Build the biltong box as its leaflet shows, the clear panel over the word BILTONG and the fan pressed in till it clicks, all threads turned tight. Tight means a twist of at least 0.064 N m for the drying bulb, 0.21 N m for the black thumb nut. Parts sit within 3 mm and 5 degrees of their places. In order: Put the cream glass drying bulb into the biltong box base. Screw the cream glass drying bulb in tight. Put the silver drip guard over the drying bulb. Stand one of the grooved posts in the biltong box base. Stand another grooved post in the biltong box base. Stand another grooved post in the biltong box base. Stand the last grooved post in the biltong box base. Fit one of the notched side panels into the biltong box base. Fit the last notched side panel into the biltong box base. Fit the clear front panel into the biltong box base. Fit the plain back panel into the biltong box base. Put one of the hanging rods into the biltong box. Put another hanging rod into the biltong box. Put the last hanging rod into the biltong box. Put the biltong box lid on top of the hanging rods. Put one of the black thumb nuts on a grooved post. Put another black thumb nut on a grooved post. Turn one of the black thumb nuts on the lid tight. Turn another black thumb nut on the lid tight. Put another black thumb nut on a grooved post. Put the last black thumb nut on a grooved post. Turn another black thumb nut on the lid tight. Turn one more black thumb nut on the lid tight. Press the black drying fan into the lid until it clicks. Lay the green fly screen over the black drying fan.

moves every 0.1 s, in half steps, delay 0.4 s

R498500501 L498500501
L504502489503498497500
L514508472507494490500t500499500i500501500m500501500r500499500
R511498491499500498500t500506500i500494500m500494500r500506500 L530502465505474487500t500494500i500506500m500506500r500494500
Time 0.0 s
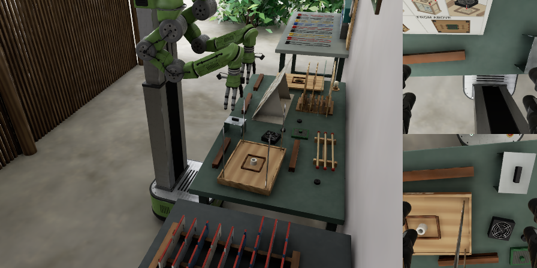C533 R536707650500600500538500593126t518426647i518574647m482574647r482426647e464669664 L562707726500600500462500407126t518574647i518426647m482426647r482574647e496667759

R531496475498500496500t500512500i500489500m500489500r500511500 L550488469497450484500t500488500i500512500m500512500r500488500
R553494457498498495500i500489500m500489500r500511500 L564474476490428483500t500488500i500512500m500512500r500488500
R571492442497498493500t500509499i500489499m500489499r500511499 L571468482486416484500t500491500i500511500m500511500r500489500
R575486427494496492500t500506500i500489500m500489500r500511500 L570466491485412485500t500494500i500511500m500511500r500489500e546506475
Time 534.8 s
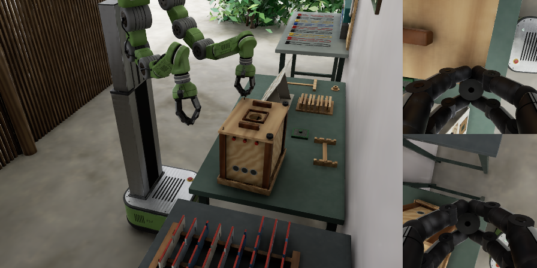C533 R487673547512597477401513499000t519491647i518505647m482505647r482490647e442645621 L548690640500600500404500528000t519509647i518494647m482494647r482509647e500653695

R581524563512416514500
R564530552511434510500
R547538540508452506500
R526540522505472503500
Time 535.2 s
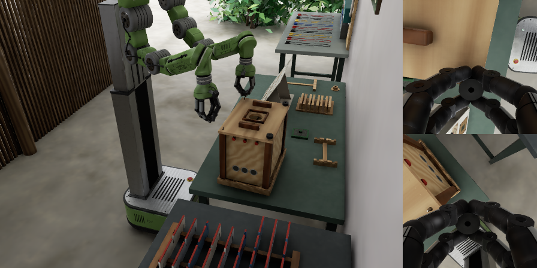C533 R505679561506599492419500442000t519491647i518505647m482505647r482490647e450640621 L548690640500600500404500528000t519509647i518494647m482494647r482509647e500653695

R511538512502486500500
R501524504
hold
R497498503
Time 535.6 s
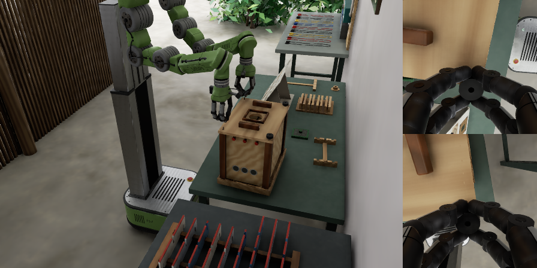C533 R517686570500600500451500413000t519491647i518505647m482505647r482490647e458636620 L548690640500600500404500528000t519509647i518494647m482494647r482509647e500653695

hold
R499500502 L499500504
R496506501 L501506504
R494512499 L501512504
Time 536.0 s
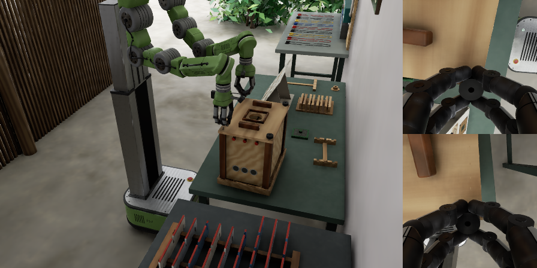C533 R518690571500600501454501411000t519491647i518505647m482505647r482490647e459639620 L548690640500600500404500528000t519509647i518494647m482494647r482509647e500653695

R494514501 L501514504
R497514503 L499514502
R499514502 L499514502
R499514502 L497514505
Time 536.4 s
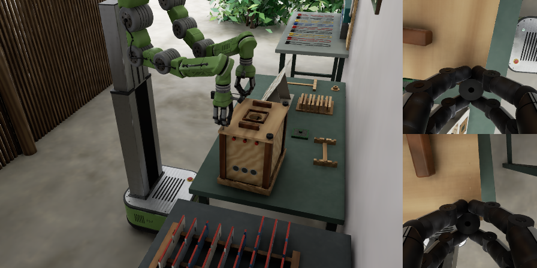C533 R518691571500600500454501411000t519491647i518505647m482505647r482490647e459639620 L548691640500600500404500528000t519509647i518494647m482494647r482509647e500653695

hold
hold
R497500505
hold
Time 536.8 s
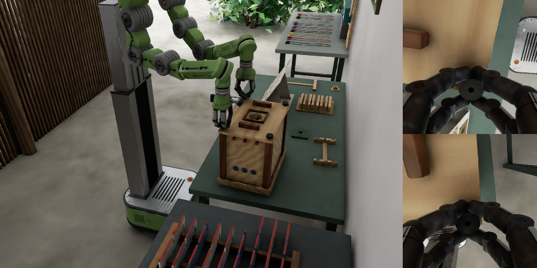C533 R518695570500600500454501411000t519491647i518505647m482505647r482490647e459641620 L548695640500600500404500528000t519509647i518494647m482494647r482509647e499654695

R497500505500508500500t499505498i500492497m500493497r500508497 L499500504500508500500t499494498i500507497m500507497r500493497
R497500505500546500500t499507497i500490495m500490495r500511496 L499500504500546500500t499493497i500510495m500509496r500490496
R497500505500586502500i500489495 L499500506500586500500m500510496
R497500505500610502500 L499500506500610500500t499493497i500511495
R499500502500616500500 L499500506500616500500
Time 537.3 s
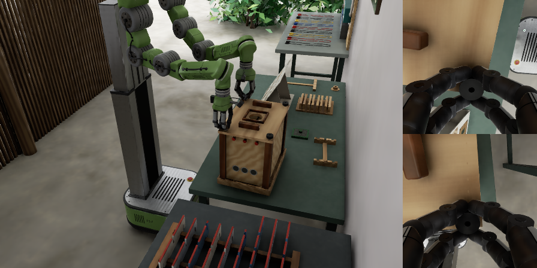C533 R518695570501600500453501411000t519491647i518505647m482504647r482490646e459642620 L548695640500600500404500529000t519509647i518494647m482494646r482509647e499655696

R499500502498616500500 L499500506500616500500
R499500502498616500500 L501500506500616500500
R500500502500616500500m500490495 L501500506502616500500
R500500500500616500500 L501500506502616500500
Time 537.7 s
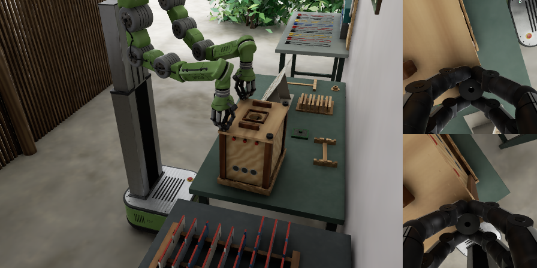C533 R517695571500600501412501453000t519492646i518504646m482504647r482491646e459644620 L548695639500600500437500578000t519507646i518494647m482495646r482508646e499654696

R498500499500616500500 L501502506500616500500
R498500499498616500500 L501502506500616500500
R498500499500616502500 L501500506500616498500
R498500499500616502500 L501500506500616498500
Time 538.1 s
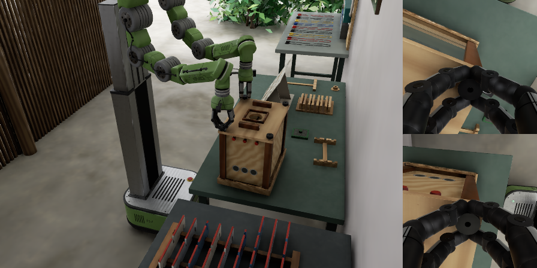C533 R518695571501600500405501533000t519492646i518504646m482504646r482492646e459648620 L548695640500600500514500599000t519506646i518493647m482495647r482508646e499653696

R498500499500616500500 L503502505502616500500
R498500499498616500500 L503502505502616500500
R495500497499616502500 L503500505500616498500
R495500497500616502500 L503500505500614498500
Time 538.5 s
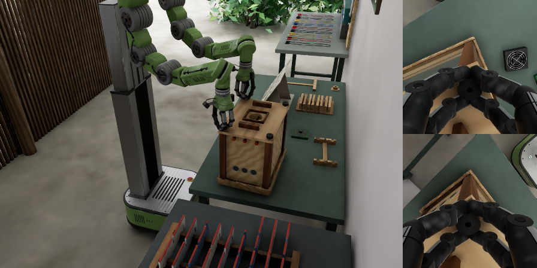C533 R518695571500600500450500586000t519492646i518504646m482505647r482492646e460652619 L548695640500600500575500566000t519506646i518493647m482495647r482507646e498651696

R496500499500616500500 L503500505500616498500
R494500499500616500500 L501500506500616498500
R494500499500616502500 L501500506500616500500
R494500499500616502500 L503502505500616500500
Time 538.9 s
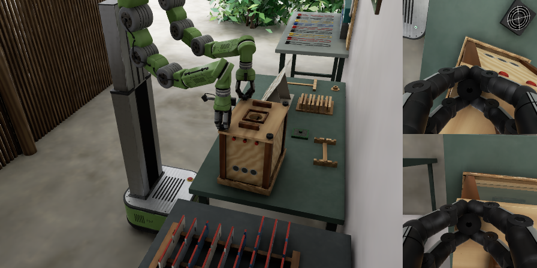C533 R518695571500600500538500592000t519492646i518504646m482506647r482493646e461656619 L548695640500600500598500480000t519506646i518493647m482494647r482507646e498649697

R494500499498616500500 L503500505500616498500
R494500501498616500500 L503500505500616498500
R494500501500616502500 L503500503500616498500
R496500501500616502500 L503500503500616498500
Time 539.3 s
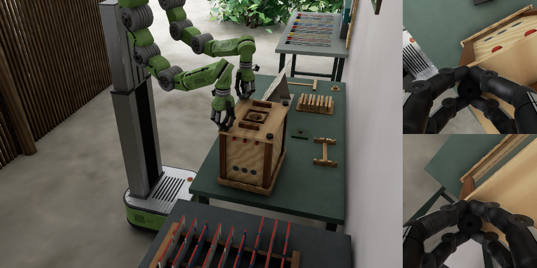C533 R518695571500600501594500535000t519492646i518505646m482506647r482494646e462659618 L548695640499600500553500415000t519506646i518493647m482494647r482507646e498646697

R496500501500616500500 L503500503500616498500
R494500501500616500500 L501500504500614500500
R494500501500616500500 L501500504500616500500
R494500501500608502500 L500502502500610500500
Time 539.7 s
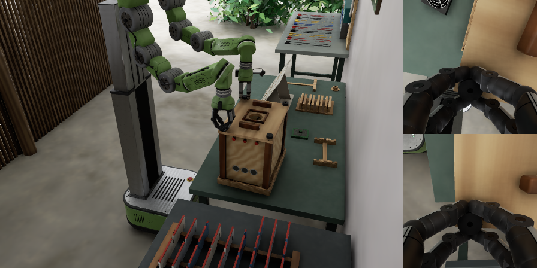C533 R518695571500600500590500456000t519492646i518505647m482506647r482494646e463661617 L548695640500600500474500403000t519506646i518494647m482495647r482508646e497643698

R494500501500572500500t500503498i500494497m500493497r500504498 L501500504500572498500t500497498i500507496m500504497r500493497
Rt500498499i500503499m500502498r500497499 Lt500503500i500498499m500496499r500500499
Rt500494500i500509500m500508500r500492501 Lt499507500i500492500m500490500r500505500
Rt499494501i500510501m500508500r500492501 L499500504500500500500t499507500i500491500m500489501r500505500
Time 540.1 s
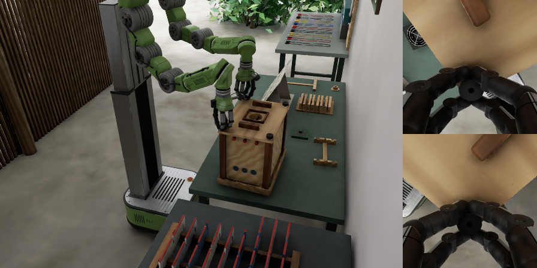C533 R518696571500600500530500405000t519492646i518505646m482506647r482494646e463661617 L548695640500600500412500452000t519507646i518494647m482496646r482509647e497640698

Rt499494501i500510501m500508501r500492501 Lt499507501i500491501m500490502r500505501
Rt499498501i500508501m500504501r500496501 L497500503i500496500m500496501r500504500
Ri500503500m500501500r500499500e499472502 Lt500503501r500502500e503468497
R499496502500492500500t500501500i500499500 L499498502500492500500t500499500r500500499
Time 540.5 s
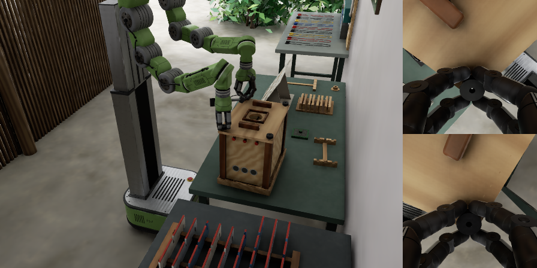C533 R518696571500600501508501400004t519488646i518508646m482509646r482490646e462661617 L548696640500600500404500472004t519511646i518491646m482491646r482512646e497638698

R499496502498454500500r500501500 L499496502500454500500m500501500r500499500
R499496502498412500500 L499498502500412500500
R499498504500388500500 L499498502500388500500
R499498502500384500500 L499498502500384498500
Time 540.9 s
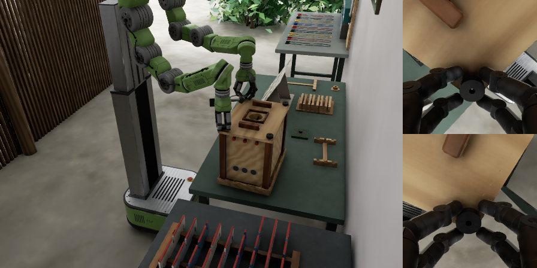C533 R517696571500600501508501400016t518485647i518517647m482515647r482484647e462661617 L548696640500600500404500473015t518516647i518485646m482485647r482516647e497636698

R497498503500384500500 L497498503500382498500
R497496503500382500500 L497498505500382500500
R499496502500382500500 L499498504500382500500
R499498502500382500500 L501498504500384500500
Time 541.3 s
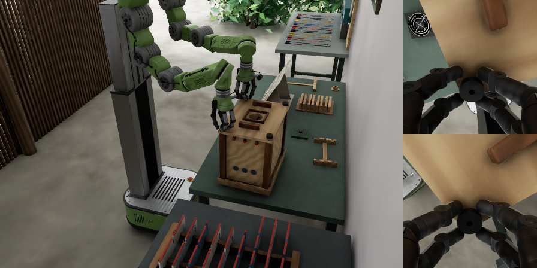C533 R518696571500600500565500424013t518485647i518515647m482514647r482485647e462659618 L548696640500600500438500422014t518515647i518485646m482486647r482515647e497637698

R499498504500384500500 L499498502500384498500
R499498502500384500500 L499498502500382498500
R499498502500384500500 L497500503500384500500
R499498502500384500500 L499498502500384500500
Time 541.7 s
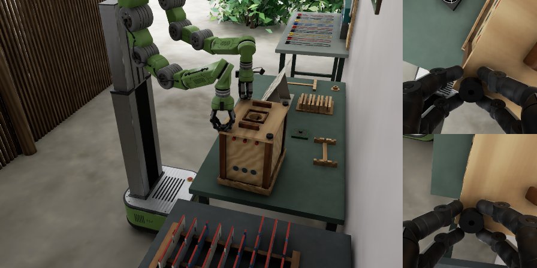C533 R518696570500600500600500497014t518486647i518515647m482514647r482485647e461656618 L548696640500600500517500401014t518515647i518485646m482486647r482515647e497641698

R499496504500384498500 L499498502500382500500
R499498504500384498500 L499498502500382500500
R499498502500382500500 L499498504500382500500
R497498503498382500500 L499498502500384500500
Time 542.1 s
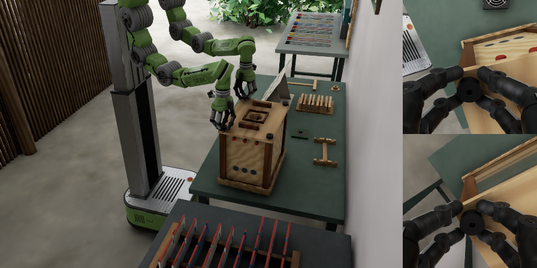C533 R517696570499600500570500572013t518486647i518515647m482514647r482485647e461653619 L548696640500600500584500445014t518515647i518485646m482485647r482515647e497645698

R497496503500384500500 L499498502500384500500
R499498502500384500500 L499498502500384500500
R499498502500382500500 L499498504500382500500
R499498504500382498500 L499498502500382498500
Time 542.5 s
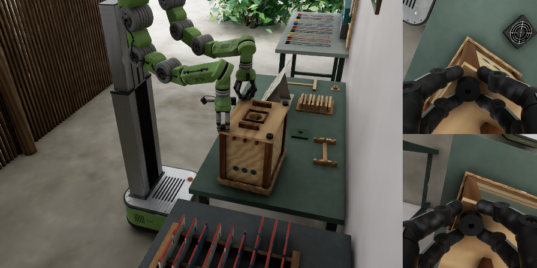C533 R518696571500600500494500600013t518486647i518515647m482514647r482485647e460650619 L548695640500600500597500526014t518515647i518485646m482485647r482515647e498648697

R499496502500384498500 L499500502500384500500
R499496502500384500500 L499498502500384500500
R497498503500384500500 L499498504500384500500
R499498504500382498500 L499498504500382500500
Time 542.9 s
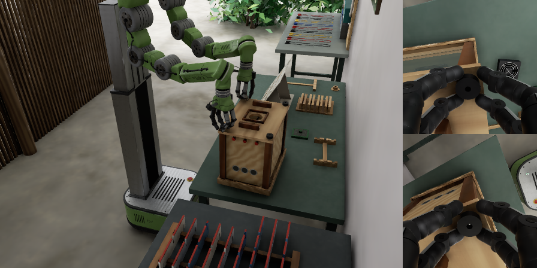C533 R518696571500600500429500570013t518486647i518515647m482514647r482485647e459646620 L548695640500600500555500583014t518515647i518485646m482485647r482515647e499650696

R499498502500382498500e499460502 L499498502500382500500e504506499
R499496502500382500500t500503500i500497500m500497500r500503500 L499496502500382498500t500497500i500502500m500504500r500497500
R499496502500384500500t500506500i500495500m500495500r500506500e502484500 L497496503500382498500i500504500m500506500r500495500e501504498
R499498502500392498500i500495500 L499498504500392500500t500499500i500504500r500495500
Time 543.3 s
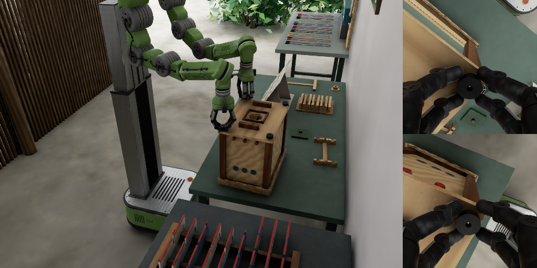C533 R518696571500600501401500485013t518486647i518515647m482514647r482485647e459642620 L548696640500600501466499594014t518515647i518485646m482485647r482515647e499652696

R499498502500428498500t500506500i500495500m500495500r500506500 L499498504500430500500i500504500m500506500r500495500
R497498503t500501500i500495500m500495500r500506500 L499498504500472500500i500504500m500506499r500495500
Ri500495500m500495500r500502499 Li500504500r500499499
Rt500502499i500498499m500498499r500504498 Li500505500
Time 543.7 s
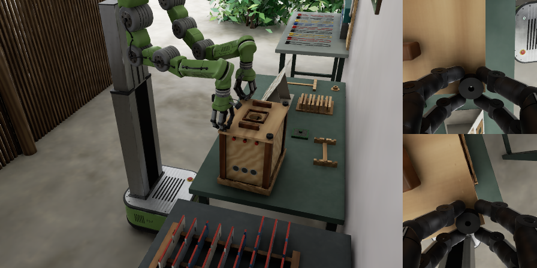C533 R518695571500600500444500417007t519489647i518512647m482512647r482488647e459636621 L548695640500600500407500538010t518514647i518487646m482489647r482512647e499654696

R497498503500508500500t499506498i500494497m500494497r500509496 L499498502500508498500i500505500m500502500r500501500
R497498503500546500500t499509496i500491495m500491495r500513494 L499498502500546500500t500497499i500503499m500502499r500497499
R497498503500588502500 L497498503500588500500t500493497i500507496m500507497r500491497
R497498503500612502500i500491496 L497498505498612500500t500492497i500509495m500509496r500489496
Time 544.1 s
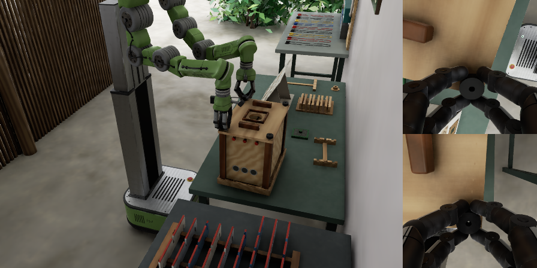C533 R518695571501600500464501407000t519492647i518508647m482507647r482490648e458636621 L548695640499600500401499517008t518515647i518490647m482494647r482509647e499654696

R497496503498616500500 L497498505498618500500i500510495m500509495r500489495
R497496503498616500500 L499498504500618500500
R499498502498618500500 L499498504500618500500m500509496r500490496
R499496502500616500500r500510496 L499498506500616500500
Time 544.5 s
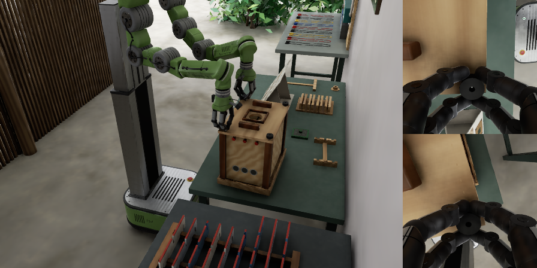C533 R518696571500600501430501428000t519494646i518506646m482506646r482493646e458638621 L548696640500600500416500555004t519512646i518492647m482496646r482509646e499654696

R498496500500616500500 L499498506500618500500
R498496500498616500500 L499498506500618500500
R498496500498618500500 L501498506500618500500
R498496499498618500500 L501498506500616500500
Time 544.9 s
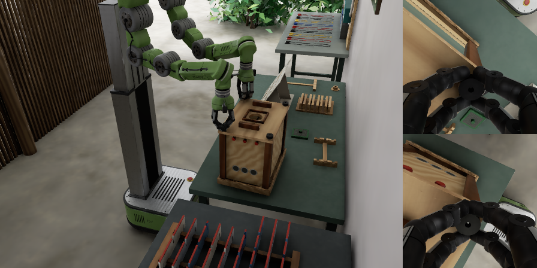C533 R518696571500600500400500503000t519495645i518504645m482506646r482493646e459642621 L548696639500600500485500599003t519510646i518492646m482496646r482507646e499652696

R498496499500616500500 L501498506500616498500
R498498499498616500500 L501498506500618498500
R496496499498616500500 L501498506500618498500t500497499r500490496
R496496499500616500500 L501498506500616500500i500510496m500511495
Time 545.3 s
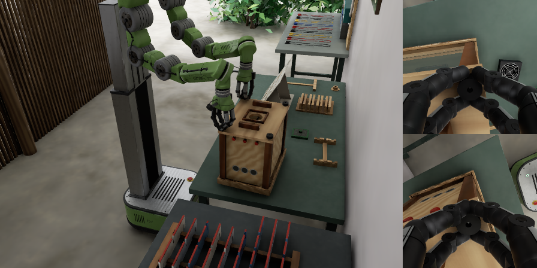C533 R518696571500600500434500575000t519496645i518504645m482506646r482494646e459647620 L548696640499600500563500578002t519509645i518491647m482495646r482507646e498650696

R496496499500616500500 L501498506500616500500
R496496499500616502500 L501498506500618498500i500510496
R496496501500616502500 L501498506500618498500
R496498501500616500500 L501498506500616498500
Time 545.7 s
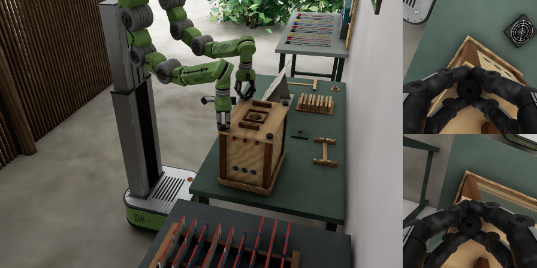C533 R518696571500600500510500599000t519496645i518504645m482507646r482495646e460651620 L548696640500600500600500506000t519507645i518492646m482495646r482507646e498648697

R496498501498616500500 L503498505500616498500t500497499
R496496501499618502500 L503498505500618498500
R496496501500616502500 L503498505500618498500
R496498501500616500500 L503498503500616498500i500509496
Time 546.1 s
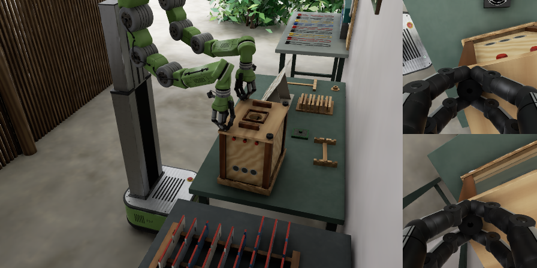C533 R518696571500600500580500561000t519497645i518505645m482508646r482495646e461654619 L548696640500600500571500430000t519507645i518493646m482495646r482507646e497646698

R496498501500616500500 L503498503500616498500
R496496501500616500500 L503498503500618500500r500489495
R496498501500616500500 L503498503500618500500e504464499
R496498501500618500500 L501498504500618498500
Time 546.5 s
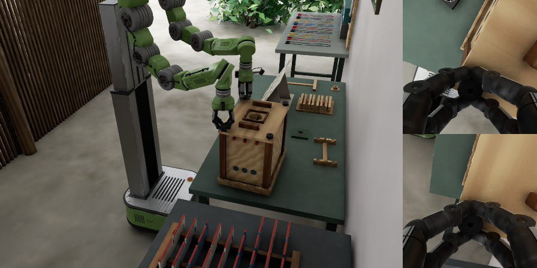C533 R518696571500600500598500483000t519497645i518505645m482508646r482496646e462658618 L548696640500600500496500400000t519507645i518494646m482496646r482507647e497643698

R494496501500610500500t499504499 L501498504500610498500
R494496501500572500500t499500499i500497498m500495497r500504497 L500498502500572500500t499499500i500504498m500505498r500492497
Rt499494501i500504501m500502500r500496500 Lt499503501i500497500m500496500r500500499
Rt499490501i500509501m500507500r500491500 Lt499506502i500492501m500490501r500505500
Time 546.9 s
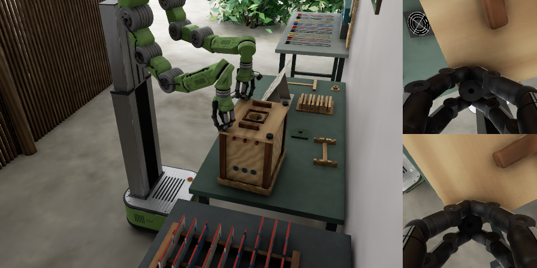C533 R518696571500600501554500416000t519497645i518505645m482507646r482495646e463661617 L548696640499600500424499435000t519508645i518495646m482497646r482508647e497638698

Rt499490501i500510501m500507501r500491501 Lt500506501i500491501m500488501r500506500
Rt499491501i500511501m500506501r500491501 Lt500506501i500491501m500489501r500506500
Rt500494501i500508501 L497498503t500505500i500496500m500494500r500505500
Rt500499501i500503501r500498501 Lm500499500r500504500
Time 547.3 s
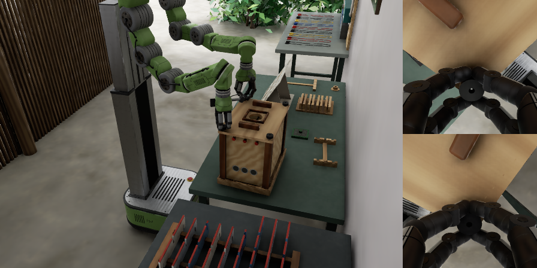C533 R518696571500600501515501401000t519494645i518505645m482508646r482494646e462661617 L548696640499600500404499473000t519509646i518494646m482495646r482509647e497635698

R499498502500492500500t500501500i500499500r500501500 L499498502500492500500t499500500r500501500
R501498504498454500500 L499498504500454500500t500498500r500499500
R501498504498412500500i500498500 L499498504500412498500
R499496502500388500500t500501500 L499498504500388498500
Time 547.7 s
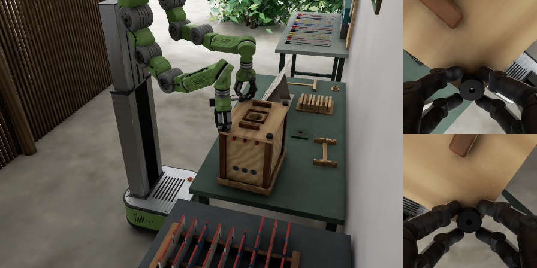C533 R517696571500600501515500401016t518484646i518516646m482514646r482485646e462661617 L548696640500600500404500472014t519515647i518485647m482485647r482515646e497635698

R497498503500384500500 L497498503500384500500
R497496503500384500500 L499498502500384500500
R497498503500382500500 L499498502500382500500
R499496502500382500500 L499498502500382498500
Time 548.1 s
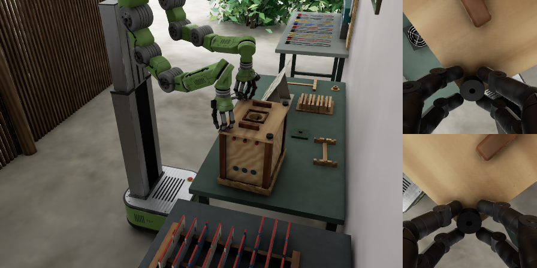C533 R518696571500600500554500416014t518485647i518515647m482515646r482485647e462660618 L548696640500600500423500436014t519515647i518485646m482485647r482515646e497636698

R499498502500382500500 L499498502500382498500
R499498504500384500500 L499498502500384500500
R499498502500384500500 L499496504500384500500
R499496502500384500500 L499498502500384500500
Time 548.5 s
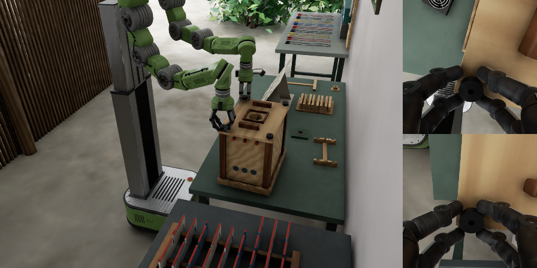C533 R517696571500600500599500483014t518485647i518515647m482515646r482486647e461657618 L548696640500600500496500400013t519514646i518485646m482485647r482515646e497640698

R499498502500382498500 L499498502500382500500
R499498502500382498500 L499498502500382500500
R499498502500384500500 L499498504500382500500
R499496502498384500500 L497500505500382500500
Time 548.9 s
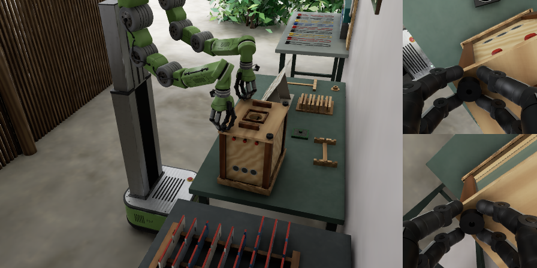C533 R518696571500600500579500561013t518485647i518515647m482515646r482486647e461654619 L548695640500600500571500429013t519514646i518485646m482485647r482515646e498644698

R499496504498384500500 L499498502500384500500
R497498505500382500500 L499498502500384500500
R499496502500382500500 L499498502500384500500
R497498503500384500500 L499498502500382500500
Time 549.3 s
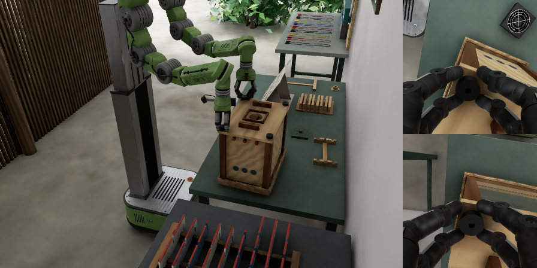C533 R518696570500600500508500600013t518485647i518515647m482515647r482486647e460651619 L548695640500600500600500505013t519514646i518485646m482485647r482515646e498647697

R499498502500384498500 L499496502500382500500
R499498502500382498500 L499498504500382500500
R499496502500382500500 L499498504500384500500
R497498503500384500500 L499498502500384500500
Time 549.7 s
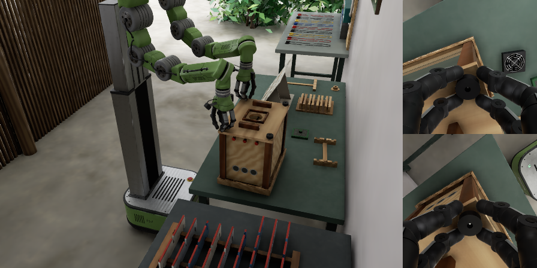C533 R518695571500600500431500573013t518485647i518515647m482515647r482486647e459647620 L548695640500600500564500577013t519514646i518485646m482485647r482515646e498650697

R499498504500384500500 L499496502500384500500i500501500
R499498502500382500500 L497498503500382500500
R499496502500382500500t500503500i500497500m500497500r500503500 L497498505500382500500i500502500m500504500r500498500
R499496502500384498500t500505500i500494500m500495500r500505500e500474500 L499498504500384498500i500504500m500506500r500495500
